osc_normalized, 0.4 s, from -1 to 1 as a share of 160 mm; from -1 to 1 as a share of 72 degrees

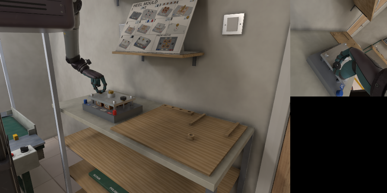R 407 426 104, 10 -14 -98, 58 -79 18, 23, tips 18 28 124, 24 65 126, 6 66 125, -10 42 56, -22 42 51. Base. Camera -9 -557 380, 58 76 -29, 80 -60 -1

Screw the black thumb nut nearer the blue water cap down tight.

[0.001, 0.002, 0.002, -0.001, -0.005, 0.186, 0.28, -0.001, -0.110, 0.017, 0.009, 0.101, 0.012, 0.002, 0.087, 0.012, 0.001, -0.012, 0.013, 0.002, -0.006, 0.007, 0.000, 0.000, 0.000]
